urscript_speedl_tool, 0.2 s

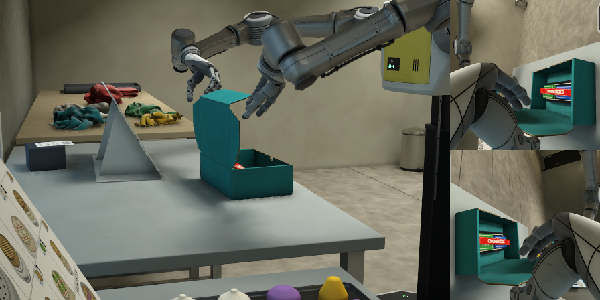R -74 169 1820, -20 79 -58, 89 -9 -44, 48, tips 13 19 134, 25 83 135, 7 83 135, -11 84 131. L 68 168 1436, -53 79 30, -39 9 -92, 48, tips 13 -19 134, 25 -83 135, 7 -83 135, -11 -84 131. Base. Camera 1182, 0 18 98, 100 0 0

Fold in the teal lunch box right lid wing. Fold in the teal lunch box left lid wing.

speedl(in_tool([0.009, -0.036, 0.088, -0.41, 0.03, -0.46]), a=5) # right
rq_move(134) # right
set_thumb([0.000, 0.000, 0.000]) # right
set_index([0.000, 0.000, 0.000]) # right
set_middle([0.000, 0.000, 0.000]) # right
set_ring([0.000, 0.000, 0.000]) # right
speedl(in_tool([0.004, 0.032, 0.088, 0.43, 0.03, 0.48]), a=5) # left
rq_move(135) # left
set_thumb([0.000, 0.000, 0.000]) # left
set_index([0.000, 0.000, 0.000]) # left
set_middle([0.000, 0.000, 0.000]) # left
set_ring([0.000, 0.000, 0.000]) # left
set_base([0.000, 0.000, 0.00])
